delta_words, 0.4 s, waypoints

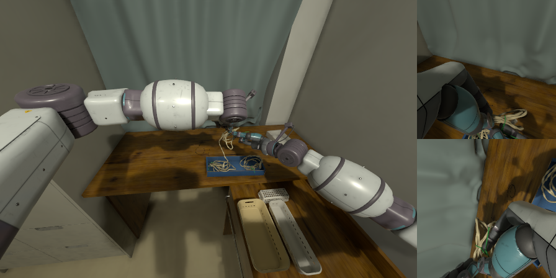R 133 377 565, -93 -13 35, 17 68 71, 4, tips 22 41 153, 24 76 154, 8 55 93. L 91 349 571, 38 86 34, 69 -2 -73, 0, tips 21 -48 154, 25 -66 156, 9 -56 79. Base. Head 0 36. Camera 751, 0 58 81, 100 0 0

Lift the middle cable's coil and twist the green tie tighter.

R left 1 away 2 tipnear 11 tipleft 7 open 2t500498500i500500501m500500501 L right 0t502478492i503521492m500500500 B500500500
